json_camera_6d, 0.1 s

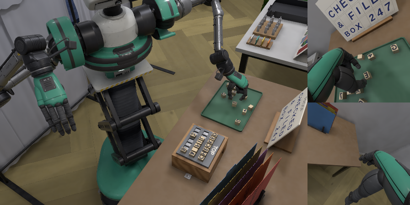R -262 39 822, 5 72 69, 48 59 -65, 96, tips 15 -12 123, 21 106 124, 4 106 125, -13 107 122, -28 104 102. L 384 -24 1283, 4 72 69, -94 -20 27, 17, tips 15 -24 125, 15 -69 125, 7 -44 74, -10 -40 66, -22 -39 59. Base. Camera 954, -5 -71 -70
{"right": {"position": [-0.262, 0.039, 0.822], "rotation": [0.878, -0.363, 0.313, 0.477, 0.595, -0.647], "gripper": 0.096, "thumb": [0.015, -0.012, 0.123], "index": [0.021, 0.106, 0.124], "middle": [0.004, 0.106, 0.125], "ring": [-0.013, 0.107, 0.122], "little": [-0.028, 0.104, 0.102]}, "left": {"position": [0.384, -0.024, 1.283], "rotation": [-0.328, 0.666, -0.669, -0.943, -0.198, 0.266], "gripper": 0.017, "thumb": [0.015, -0.024, 0.125], "index": [0.015, -0.069, 0.125], "middle": [0.007, -0.044, 0.074], "ring": [-0.010, -0.040, 0.066], "little": [-0.022, -0.039, 0.059]}, "base": [0.000, 0.000, 0.000]}

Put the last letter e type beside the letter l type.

{"right": {"position": [-0.262, 0.039, 0.822], "rotation": [0.878, -0.363, 0.313, 0.477, 0.594, -0.648], "gripper": 0.096, "thumb": [0.015, -0.012, 0.123], "index": [0.021, 0.106, 0.124], "middle": [0.004, 0.106, 0.125], "ring": [-0.013, 0.107, 0.122], "little": [-0.028, 0.104, 0.102]}, "left": {"position": [0.384, -0.018, 1.287], "rotation": [-0.323, 0.665, -0.673, -0.945, -0.188, 0.268], "gripper": 0.017, "thumb": [0.015, -0.024, 0.125], "index": [0.015, -0.070, 0.125], "middle": [0.006, -0.044, 0.074], "ring": [-0.010, -0.040, 0.066], "little": [-0.021, -0.039, 0.059]}, "base": [0.000, 0.000, 0.000]}
